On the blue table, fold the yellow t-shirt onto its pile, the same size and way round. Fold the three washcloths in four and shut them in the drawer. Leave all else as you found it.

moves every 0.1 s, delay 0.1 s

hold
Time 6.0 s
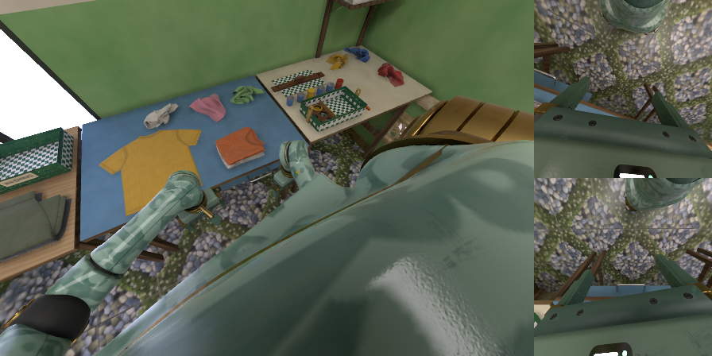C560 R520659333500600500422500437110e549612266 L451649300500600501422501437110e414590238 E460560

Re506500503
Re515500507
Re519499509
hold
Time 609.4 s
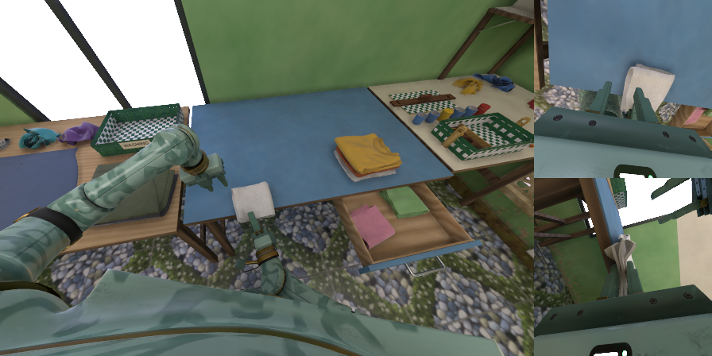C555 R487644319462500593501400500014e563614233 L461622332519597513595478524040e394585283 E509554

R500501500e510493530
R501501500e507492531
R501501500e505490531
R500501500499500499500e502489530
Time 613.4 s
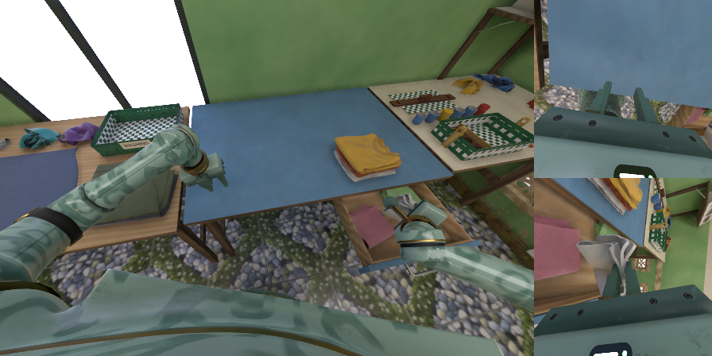C555 R615620312562550561535413536010e631568232 L461622332519597513595478524040e395585283 E509554

R542506506497511506500
R541507506497511505500
R541508506497510505500
R541509506497510505500
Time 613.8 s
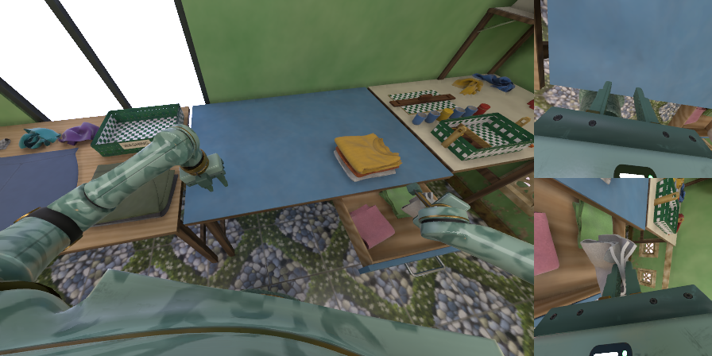C555 R634622315567558547547418533010e633563232 L461622332519597513595478524040e394585283 E509554

R541509506497510505500
R539510506497510506500e500497510
R537509506498510505500e499498512
R527506505498507504500
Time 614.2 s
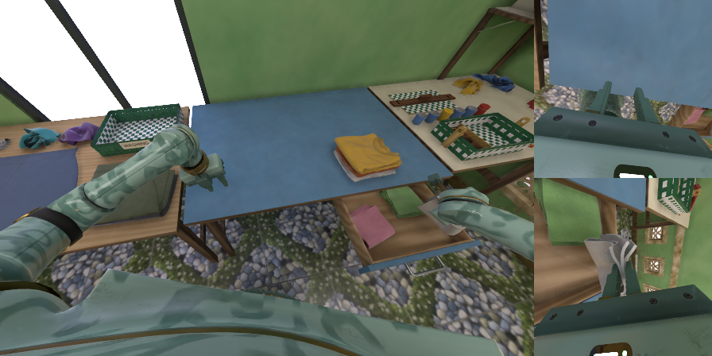C555 R652627318568565534558424529010e633562235 L461622332519597513595478524040e394585283 E509554

R516504503499504503500
hold
hold
R500499499
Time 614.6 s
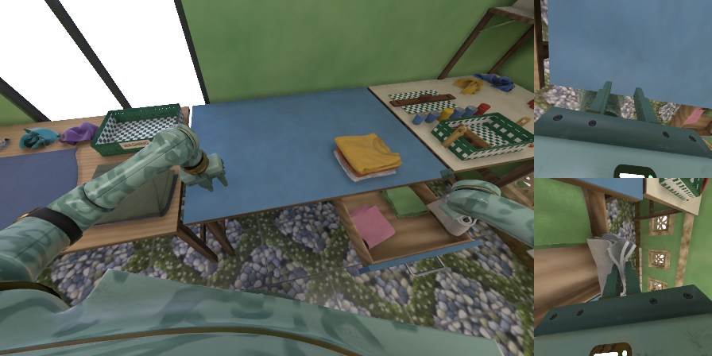C555 R660629319568568528563427526010e632562238 L461622332519597513595478524040e394585283 E509554

hold
R500500499500501501500
hold
hold
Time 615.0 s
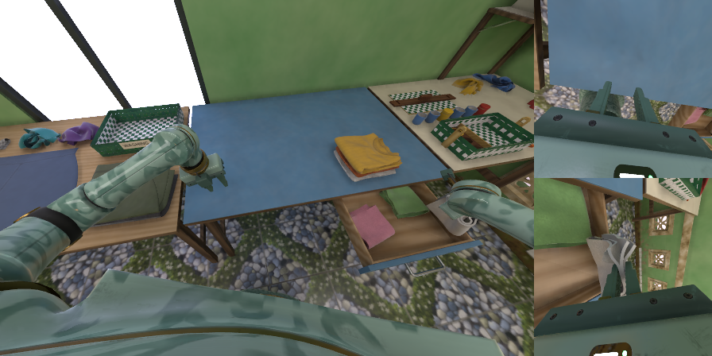C555 R660629319568568528563427526010e632562238 L461622332519597513595478524040e394585283 E509554

hold
hold
hold
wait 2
R500504500499500503500
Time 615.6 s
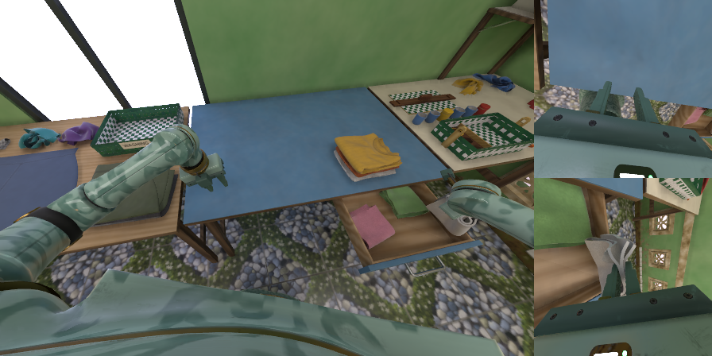C555 R660629319568568528563427526010e632562238 L461622332519597513595478524040e394585283 E509554

R499509499498500506500
R497516499497500510500
R496520498496501512500
R495521498496501510500
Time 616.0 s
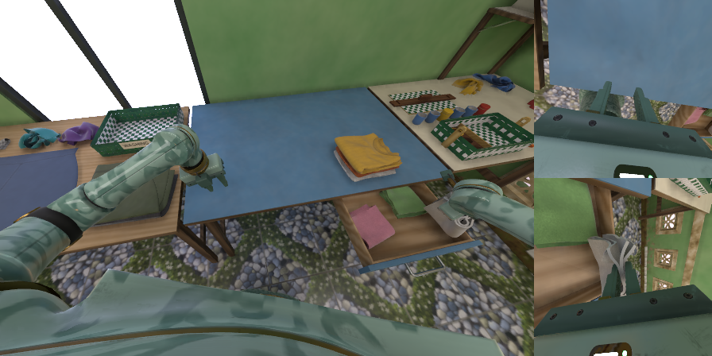C555 R660633319562574526568433528010e632563239 L461622332519597513595478524040e394585283 E509554

R493521497497500507500
R489519496498500505500
R486516496499500503500
R485514495499500502500
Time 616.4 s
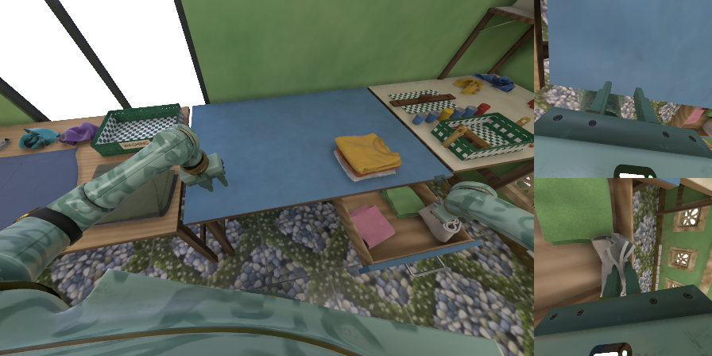C555 R657642318554581522575442530010e630566241 L461622332519597513595478524040e394585283 E509554

R483513495499500502500
R483514496498500503500
R484515495498500505500
R484515495498500506500
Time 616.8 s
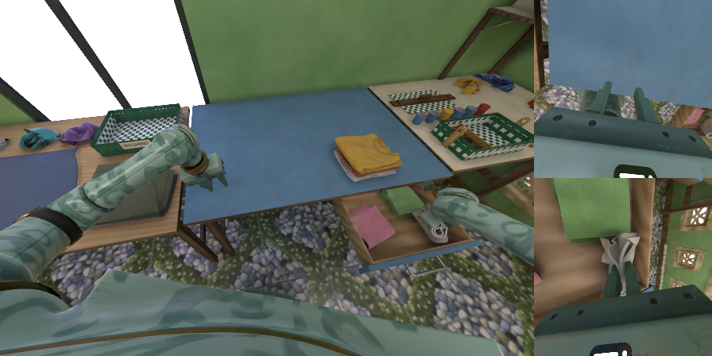C555 R650649317552583521577444531010e629569241 L461622332519597513595478524040e394585283 E509554

R483515495497500507500
R484516495496500509500
R485516496495500511500
R485516496495500512500
